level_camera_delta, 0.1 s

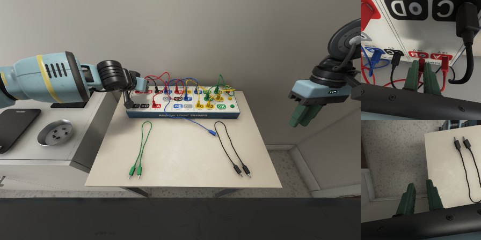R 351 306 215, 3 96 -29, -100 0 -9, 22. L -168 387 468, 18 74 64, -96 0 27, 11. Base. Head 0 54. Camera 1263, 0 81 59, 100 0 0

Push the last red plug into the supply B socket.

R500500500500500500500 L500514501499500500489 B500500500
